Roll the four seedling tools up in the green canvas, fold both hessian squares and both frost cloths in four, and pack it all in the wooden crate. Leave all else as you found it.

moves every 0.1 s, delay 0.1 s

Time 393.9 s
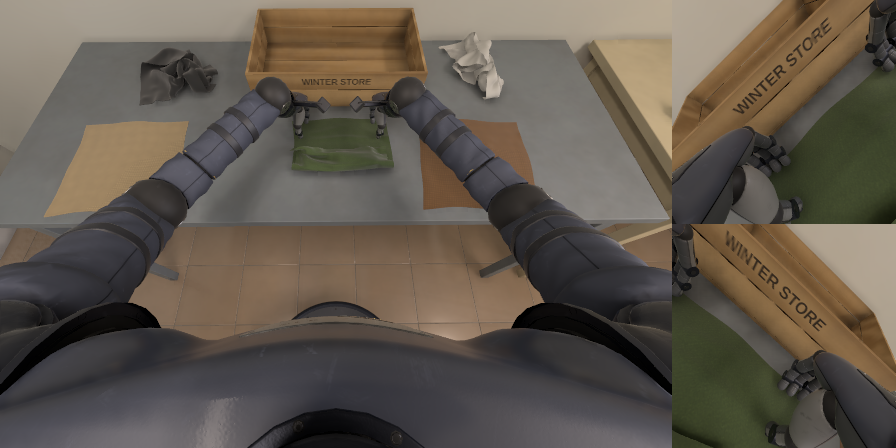C566 R530644397499600502486498599040t515519624i521574626m504574625r487574622l473576609e579598305 L476645396501600502486502401039t515480624i521426626m504426626r487426622l472424609e425597306 E500566

R500503499503500500500t501511498i500494499m500497499r500494500 L500503499504500500500t500497500i500504500m500503500r500503500l500503500
R501504499504500501500t501514498i500493499m500496500 L499504499505500500500t501494499m500501499r500506500l500506500
R500505499506500501500t501508499i500497500m500498500r500498500 L499505499505500499500t501489498i500504499m500502499
Rt501508499i500496500m500497500r500497500l500498500 L499506499504500499500t502485497i500506498m500503499l500504500
R501504500502500500500t500503500m500497500r500497500l500497500 Lt501490499i500503499r500502500
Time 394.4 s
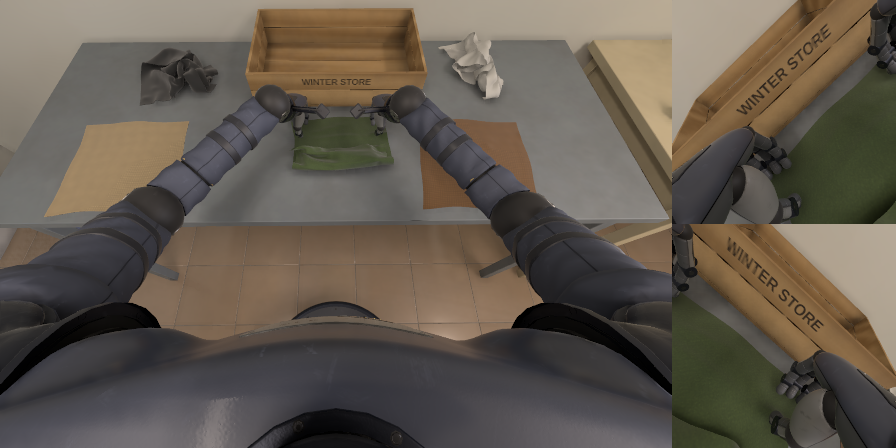C566 R530645397498599510486490599021t515532622i521566625m504570625r487567622l473570609e581601303 L476645396502599510485510402025t515471623i521432624m504430625r487433622l472431609e423600304 E500566

R501504501502500500500t501506499i500495499m500496499r500497500l500496500 L499504501502500500500t501492499i500504500m500503500r500502500l500502500
R501504500502500500500t500502500i500497500m500497500r500497500l500496500 L499503500502500500500t500498500i500502500r500502500l500502500
R501504499502500500500t500505499i500496499m500497500r500497500 L499504500502500500500t500495499i500504500m500503500r500503500l500503500
R500504500503500500500t500501500i500499500r500497500l500497500 L500503500503500500500t500498500i500502500r500503500l500503500
R500504500503500501500t500504499i500497499m500497499 L499503500503499500500t500495499i500503499m500503499l500503500
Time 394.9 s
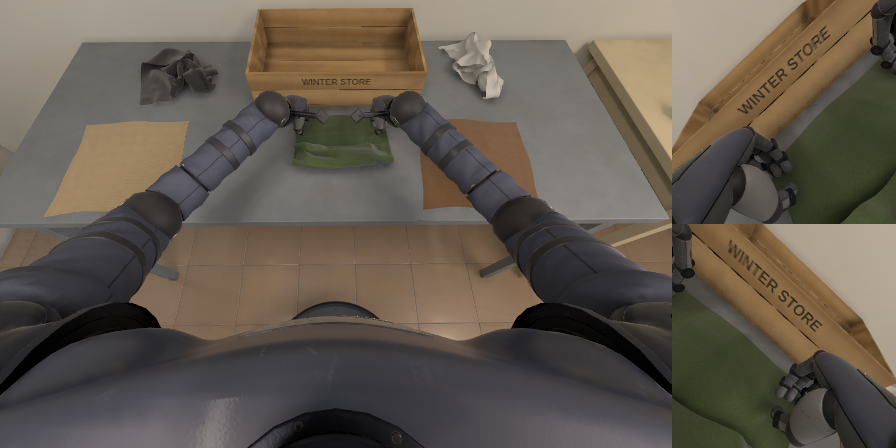C566 R530645397498599514486486598010t516538621i521561624m504565625r487563622l473565609e582602301 L476645396502599513485514402014t516464622i521437624m504434624r487436622l472434609e422601302 E500566

R501503499503500501500t500504499m500497499r500498500l500498500 L499503500503499499500t500495499i500503499m500503499r500502500l500503500e496501497
Ri500497500 Lt500495499i500503500m500503500r500502500
Rt500503500i500498500m500498500r500498500l500499500 L500502500501500500500i500502500
Ri500498500l500499500 Lt500498500i500502500m500502500r500502500l501501500
Rt500502500i500498499m500498500r500498500l500498500 Lt500498500i500503500m500503500r500503500l501502500
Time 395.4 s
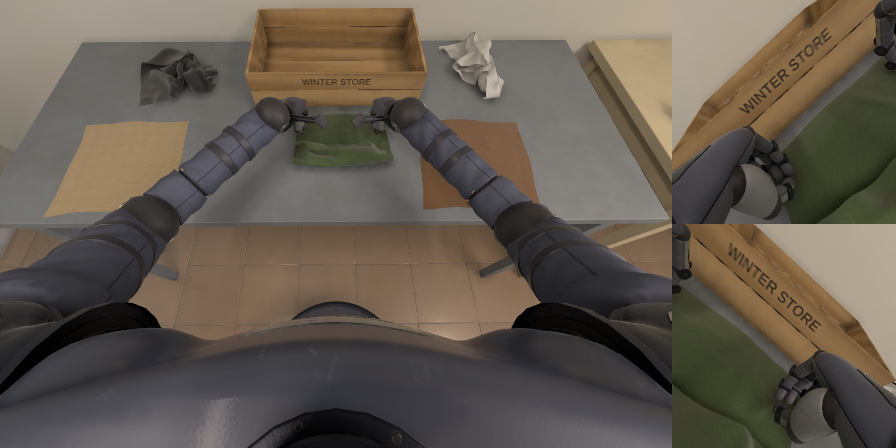C566 R530645396497598517486483598001t516543620i521557624m504562624r487560622l473562609e583603299 L476645395503598517486517403004t516458621i521441624m504438624r487439622l472437609e421602300 E500566

Rt499486505i500506502m500501502r500504500l500504500 Lt499512504i500496502m500499501r500497500l500497500
Rt498483505i500506502 Lt499515504
Rt498481505m500502501 Lt499517505l500497500
Rt498482504 Lt499516504
Rt498483503 Lt499516503
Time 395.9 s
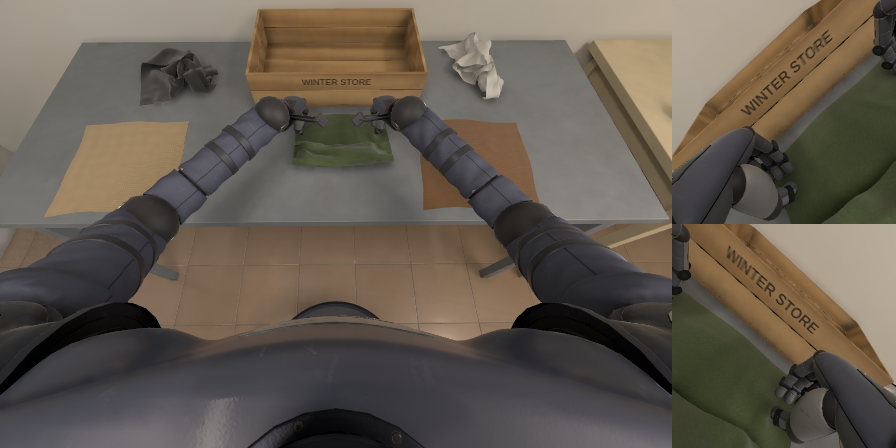C566 R530644397497598518486482597012t515535624i521562625m504563625r487563622l472566609e583603299 L476644396503598518486518403013t516465624i521437626m504437625r487436622l472435609e421601301 E500566

Rt499484502
Rt499484502 Lt499514502
Lt499514502
hold
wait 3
R501502499 L499501499t499512502
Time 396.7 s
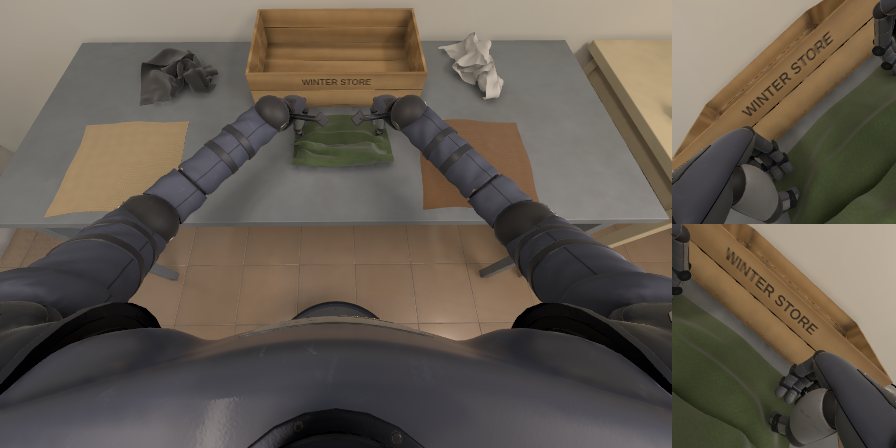C566 R530644397497598518486482597017t515530624i521562625m504563625r487563622l472566609e583603300 L476644396503598518486518403017t515469624i521437626m504437625r487436622l473435609e421601301 E500566

R501496499 L499495499
R501495500 L500494500
R500495500t500497500i500502500m500501500r500502500l500501500 L500494501t500499500i500498500m500498500r500499500l500498500
R500495500500500500500t501507499 Lt501492499
R500496501499500500500i500504500m500504500r500504500l500503500e502495504 L500497501499500500500t501493499i500497500m500497501r500497500l500497500
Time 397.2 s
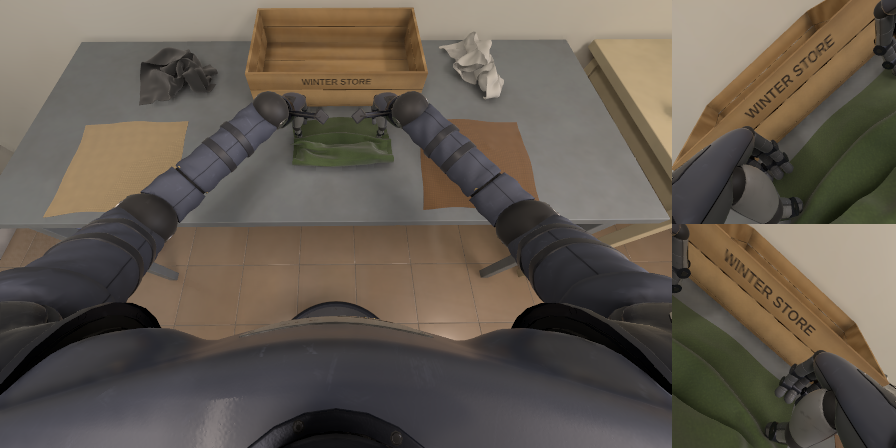C566 R530642396497599517486483598029t514519626i521563625m504563625r487564622l472566609e583602299 L476642395503598517486517402028t514479626i521436626m504436625r487436622l472434609e420601301 E500566

R500498502498500499500t501506499m500503500 L500497502498500500500t500496499
R500498502498500499500t500501499i500504500m500504500r500504500l500504500 L500497502498500501500t500500499i500497500m500497500r500496500l500497500
R499498502498500500500t500498499i500504500m500504500r500503500l500504500 L500498502498500501500t500503500i500496500m500496500r500496500l500496500
R500499502498500500500r500503500 L501499502497500500500t500502500i500497500m500497500l500497500
R500499502497500499500t500495500i500505500m500505500r500505500l500506500 L501499503497500500500t500506500i500494500m500494500r500494500l500494500
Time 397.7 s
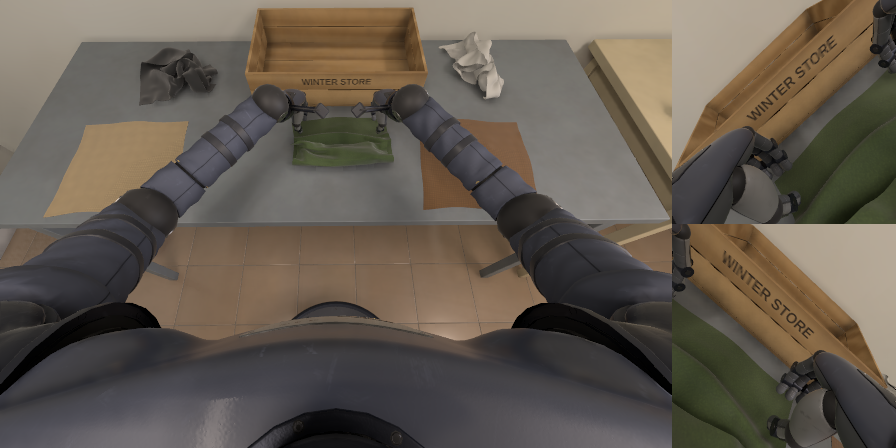C566 R530641397498599514486486598028t515525624i521569625m504569625r487569622l472571609e583600302 L476641396502599514486514402027t515474625i521432626m504432626r487431622l472430609e421599302 E500566

R500499503496500499500r500504500l500504500 L500498504497500501500t500503500i500498500m500498500r500498500l500497500
R499499504496500500500t500492500i500508500m500508500r500508500l500508500 L500499504497500501500t500509500i500492500m500492500r500492500l500492500
R499499504496500500500t500497500i500503500m500503500r500503500l500503500 L500499503496500501500t500502500i500498500m500498500r500498500l500498500
R500498504496500499500t500490500i500509500m500509500r500509500l500509500 L500499504496500501500t500509500i500491500m500491500r500491499l500491500
R500499504496500499500m500508500 L501499504496500500500t500508500i500491500m500492500r500492499l501495500
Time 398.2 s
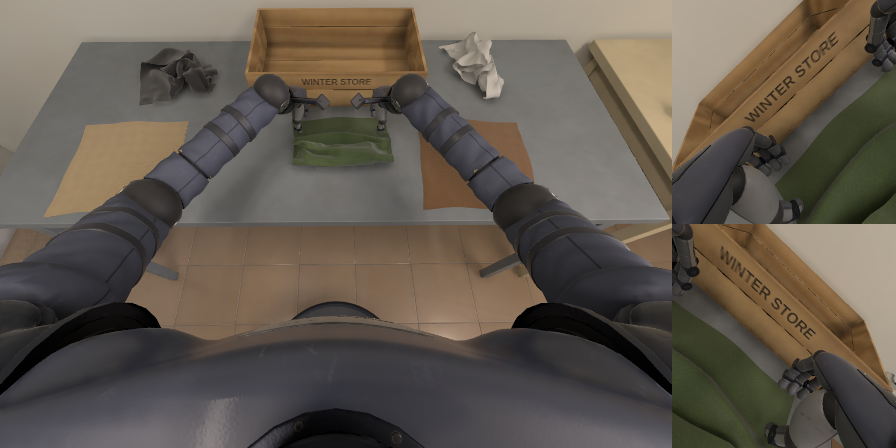C566 R530640399499600506486494599044t515517624i521577625m504577625r487577622l472579609e580597306 L476640398500600507486507401043t515482625i521424626m504424626r487424622l472422609e424596307 E500566

Ri500506500r500506500 L500500502497500500500r500493500l501495500
Rl500502500 L500500501l500497500
hold
hold
R500501501500501500500t500504500i500496500m500496500r500496500l501496500 L500500498500499500500t500496500i500503500m500504500r500504500l500503500
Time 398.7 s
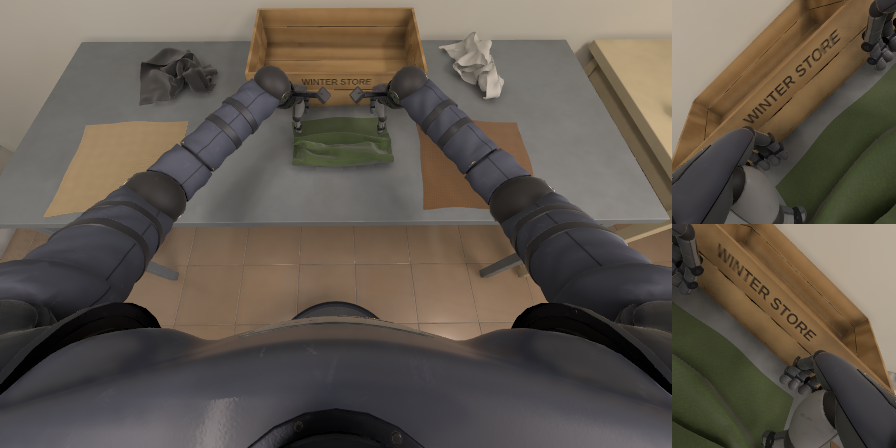C566 R530640399500600503486497599059t515510624i521584625m504585625r487585622l472587609e579596307 L476640399500600503486503401059t515490625i521416626m504416626r487415622l472413609e425595308 E500566

R500501501499502500500t500505500i500498500m500499500r500494500l501494500 L499501496t500495500i500504500m500505500r500505500l500504500
R500501501499502500500t500503500i500497500m500497500r500497500l500497500 L499501496500498500500i500504500m500506500r500505500
R500500501500502500500t500504500i500495500m500495500r500495500l500495500 L500501496499498500500t500496500i500504500m500506500r500505500l500503500
R500501501t500504500 L500501496499499500500t500496500i500505500r500504500l500504500
Rt500504500i500495500m500495500r500496500 L500502498500499500500t500499500i500501500m500501500r500503500l500504500
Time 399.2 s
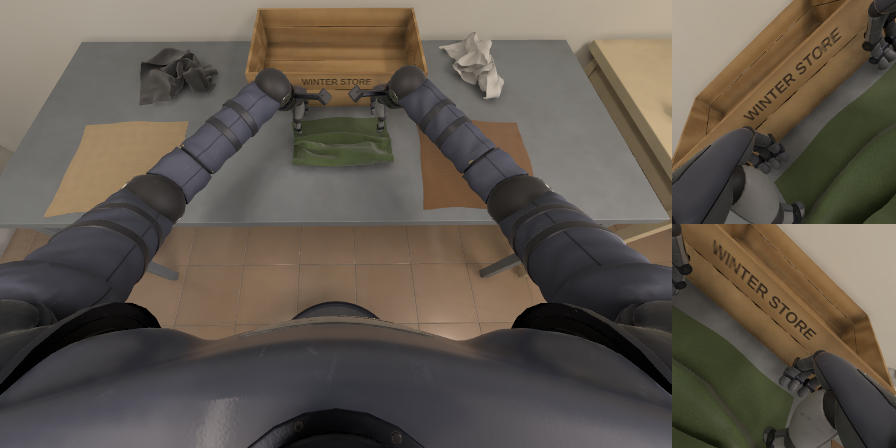C566 R530640400500600503489497599049t515515624i521578625m504579626r487578622l473580609e578596307 L476640397500600502488502401047t515484625i521421626m504424626r487422622l472419610e425596307 E500566

R500503500i500498500m500499500 L500503499t500494499i500504499m500502499
R500504500t500507499i500496499m500498499 L500504499t500498500i500502500m500500499
R500506500t500501500i500499500m500499500 L500506500t500495499i500504499m500501499
R500508500t500506499i500496499m500497499 L500508500t500501500i500501500m500499500
R500509500t500498500i500501500m500499500 L500509500
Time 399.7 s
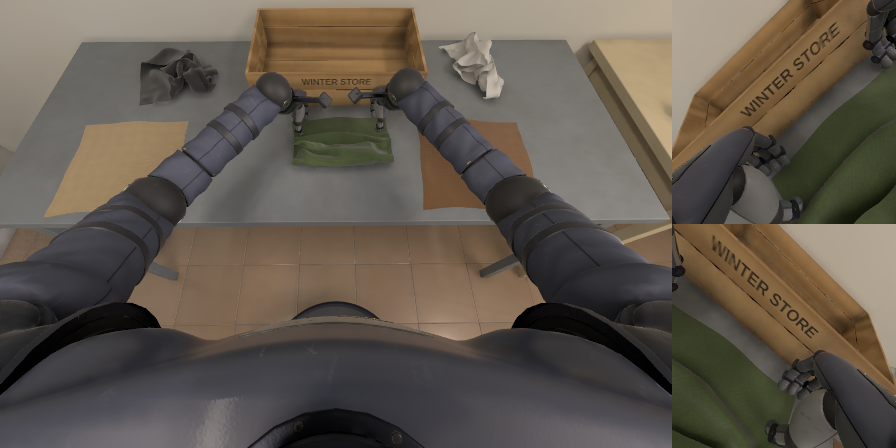C566 R530643400500600503489497599039t515520624i521574625m504576625r487575622l473578609e577597307 L476643397500600503489503401038t515479624i521426625m504426625r487424622l472422610e425597306 E500566

R500509500 L500509500
R500506499 L500506500i500499500
Rt500497501 L500505499
Rt500496501
R500505500499501500500t500495501 Lt501502500
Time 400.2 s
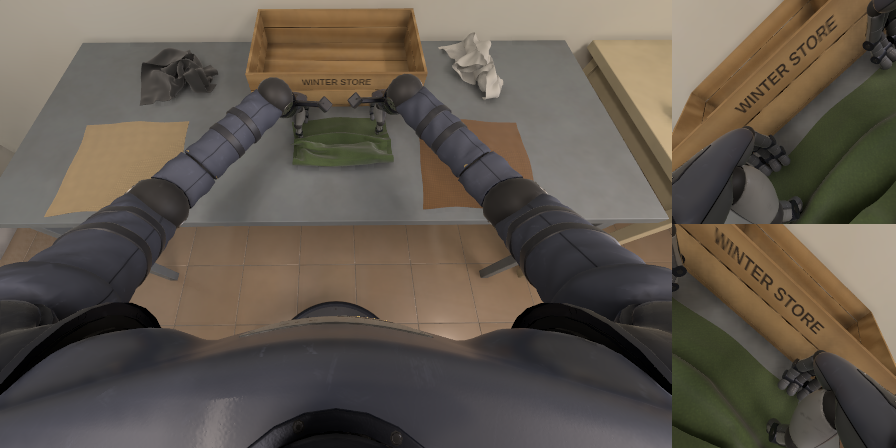C566 R530645401500600503489497599037t515522623i521575625m504575625r487575622l473578609e577597307 L476645397500600503489503401040t514480624i521425625m504425625r487424622l472422610e426597307 E500566

Rt500495501
Rt501494501
Rt501497501i500498500m500498500r500498500l500498500 Lt501500500i500502500m500502500r500502500l500502500
R501506499501500500500t501502500i500499500m500499500r500495500l500494500 L500505500501500500500t501497500m500501500r500505500l500506500
R501506499502500500500t501507499i500497500m500498500r500495500 L500505499502500500500t501492500i500504500m500501500r500505500
R501507499502500500500t501512498i500495500m500497500r500496500l500496500 L499506499502500500500t502487498i500505499m500502499
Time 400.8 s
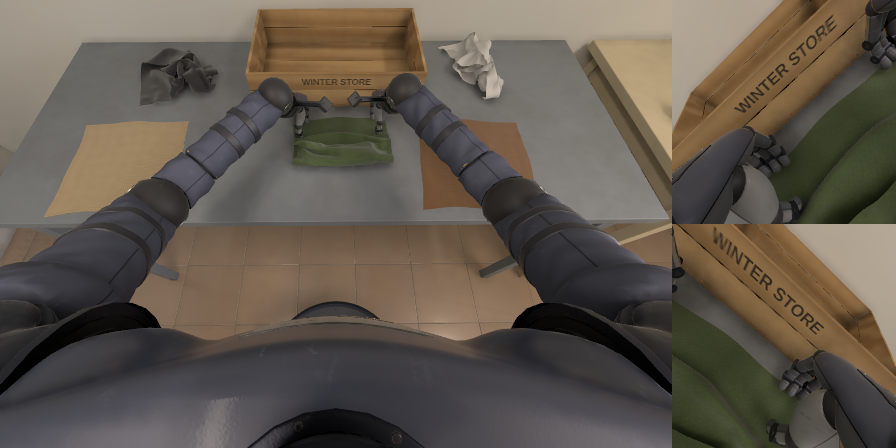C566 R530645401500600503490496599036t515522624i521573625m504573625r487572622l473574609e577598307 L476645397500600504489504401038t514480624i521427625m504426625r487428622l472426610e425598306 E500566

R501507500503500500500t501508499i500496500m500498500l500498500 L499507500503500500500t502491499m500502500r500502500l500502500
R501507500t501509498i500495499m500497499r500497500l500497500 Lt501491498i500505499m500504499r500503500l500503500
R501506500501500500500t501504500m500497500r500497500l500497500 L499506500501500500500t500497500i500502500m500503500r500503500
R501506500501500500500t501506499i500496499m500497499r500497500l500497500 L499506500501500500500t501495500i500503500m500503500r500503500l500503500
R501506500501500500500t500501501i500499500m500498500r500498500l500498500 L499505500501500500500t500499500i500501500r500502500
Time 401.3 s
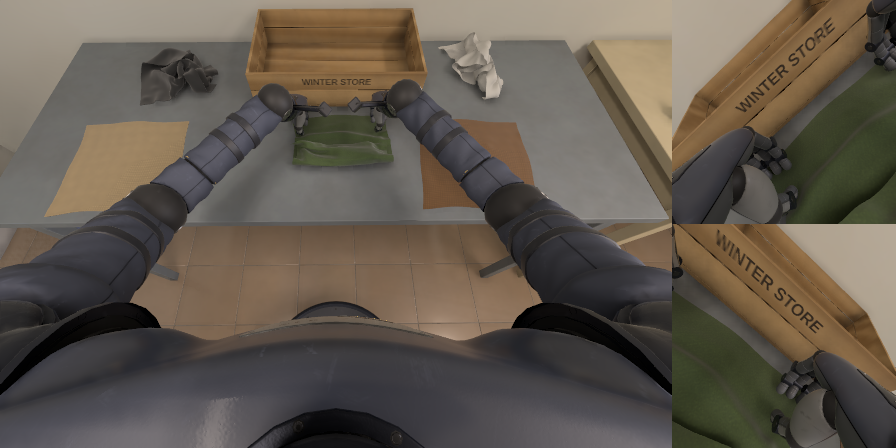C566 R530645400499600507490493599019t515534622i521566624m504569625r487567622l473569609e578599306 L476645397501600507489507401020t515467622i521433624m504430624r487432622l472430610e424599305 E500566

R501506500501500500500t501504500i500497500m500497500r500498500l500498500 L499505500501500500500t501496500i500504500m500503500r500503500l500503500
R501505501502500500500t500500501i500499500m500499500r500498500l500498500 L499505501501499500500t500499500i500502500
R501506501t501504500i500497500m500497500r500497500l500497500 L499505501502499500500t500496500i500503500m500503500r500502500l500502500
R501506500501501500500t501504499i500497500m500497500 L500505500502500500500t500496500i500504500m500503500r500502500l500503500
Rt501505499i500496500r500498500l500498500 Lt501496499i500504499r500502500
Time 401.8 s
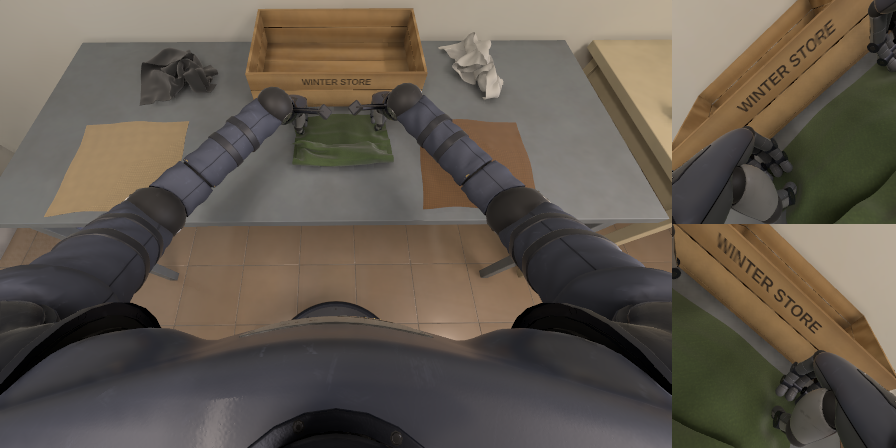C566 R530645400499600510489490599012t516537622i521563624m504566624r487564622l472566609e579600305 L476645396501599510489510401013t516463621i521437624m504434624r487436622l472434610e424600304 E500566

R501505501500500500500t500504499i500496499m500497499r500498500l500498500 Lt501496499i500504499m500503499r500503500l500503500
Rr500498500l500498500 Lm500503500r500503500l500503500
R501504500500500500500t500500501i500499500m500498500r500498500l500498500
Rt500497502i500501501m500500501r500498500l500498500 Lt500500501r500502500
Rt499495502i500502501 Lt499502502i500500501l501501500
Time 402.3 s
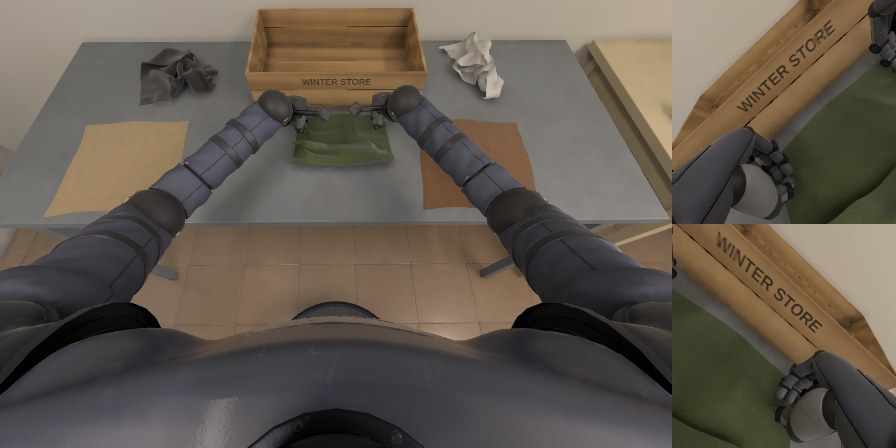C566 R530645400499599511490489599002t516543620i521559623m504562624r487561622l472562609e579600304 L476645396501599511489511401003t516457620i521442623m504438624r487440622l472438610e423600303 E500566

Ri500501501m500500501r500498500l500498500 Lt499506502i500498501r500502500
Rt500501500i500497499m500498500 Lt499507502i500498501l500502500
Rt500505498i500495498m500497499 Lt499507503m500500501r500502500
Rt500506498m500497499r500499500l500499500 Lt499507503
R500504500i500497500 Lt499508503i500498501
Li500499500l500501500
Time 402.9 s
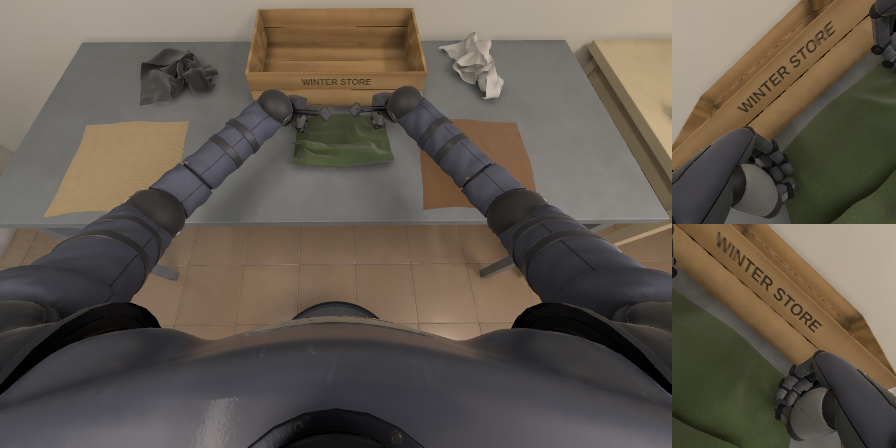C566 R530645400499599511490489599000t516546620i521557623m504559623r487558622l472560609e579600304 L476645396501599511489511401004t516458622i521440625m504439625r487443622l472441610e423600303 E500566

Rm500499500r500499500 Lr500501500
Rt501504499i500497499m500498500l500499500
Rr500499500
R500503500t501505499i499496499r500499500l500498500 L499504499i500500501
R500499499m500499500r500498500 L499500499
R500495499 L499495500
R500490499t501505498i500495498m500498500l500499500 L500491501t499510502i500497500m500497500r500494499l500492500
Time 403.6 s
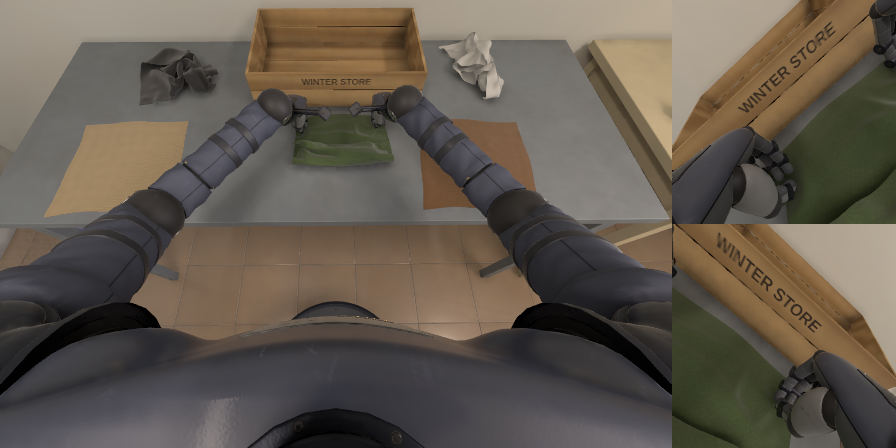C566 R530644399499599511490489599000t515547620i520556624m504556624r487555622l472557609e580600303 L476644396501599511489511401011t515464624i521439626m504439625r487444622l472442610e423600303 E500566

R500488498i500494498r500499500 L500488500499500500500
R500488496502500499500l501499500 L500488500496500501500m500498500r500493500
R500490496503500499500t500492504i500501501m500500501r500496500l501497500 L500490501493500501500
R500495498t500494504i500499501m500498501r500495500l500495500 L501494501
R500498500501500500500t500496503i500498501m500497501r500498500l500497500
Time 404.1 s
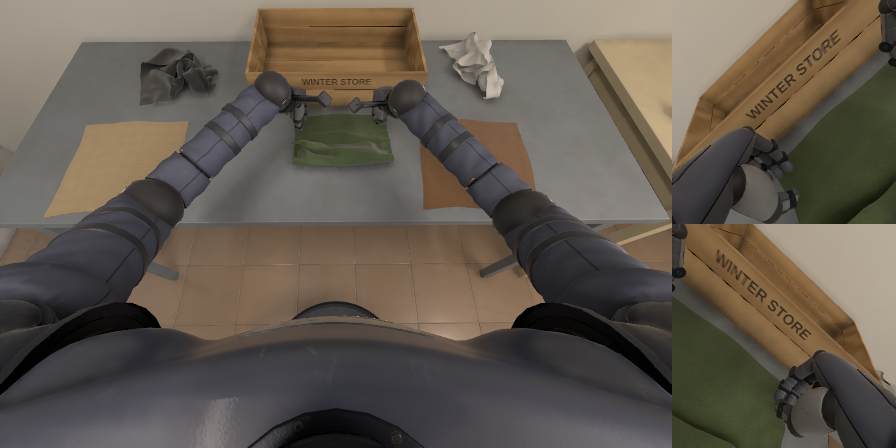C566 R530639398500599513490487599000t515542623i521557625m504555625r487551622l472554609e581600303 L476639396500600504489504401020t515471624i521436625m504436625r487436621l472434610e424597306 E500566

Rt500501501i500496501m500496501
Ri500495500m500497500
Rt501505499i500497499m500499500
Rt501511496i500494497m500498498 Lr500499500
R500498500t501508497i500496498m500499499r500501500l500501500 L499499500500501500500
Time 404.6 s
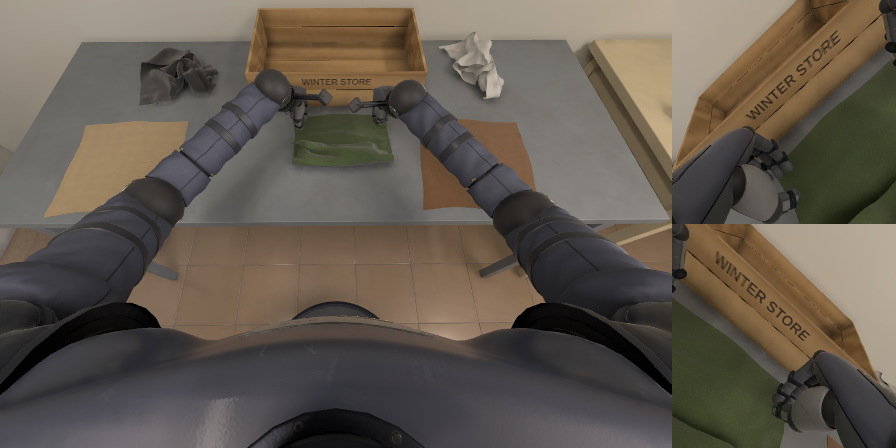C566 R530639398500599514490486599000t515544624i521553626m504551625r487551622l473552609e582600302 L476639396500600504489504401020t515471624i521436625m504436625r487436621l472434610e424597306 E500566

R499496499t501502499i500498499m500500499l500502500 L497497499t500501500i500499500m500499500r500498500l501498500
R498494498499501500500t500491501i500505500m500508501r500508500l499509500 L495495499500502500500
R498492497498501500500t500494501i500503500m500503501r500504500l500504500 L495494498500504500500t500501500i500499500m500499500
R497491496t500489500i500508500m500509500r500509500l500507500 L494492498500505500500t500502500i500498500m500498500r500499500l500498500
R497492496498501500500t500496500i500503500m500502500r500502500l500502500 L493493498500504500500t500501500i500499500l500499500
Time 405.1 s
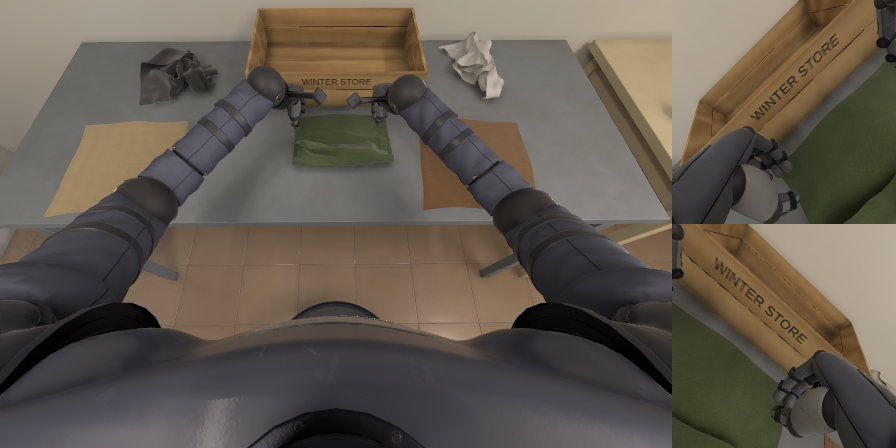C566 R529635396500599512491488599006t515537625i521558625m504557625r487558622l472559609e582599303 L474636395500600504483504401023t515472624i521434625m504434625r487434622l473432610e421596305 E500566

R497493495t500492500i500507500m500508500r500508500l500508500 L493493497500504500500t500502500i500498500m500498500r500498500l500498500
R496493495498500500500t500498500i500502500m500501500r500501500l500503500 L493494497500505500500r500499500
R496494495t500491500i500508500m500509500r500509500l500509500 L493494497500505501500t500503500i500498500m500498500r500498500l500498500
R496493495499501500500t500499500i500502500m500502500r500501500l500501500 L493494497500505501500t501501500m500499500r500499500
R496494494499501500500t500492500i500508500m500508500r500508500l501508500 L493494496500505500500t501503500i500497500m500497500r500497500l500498500
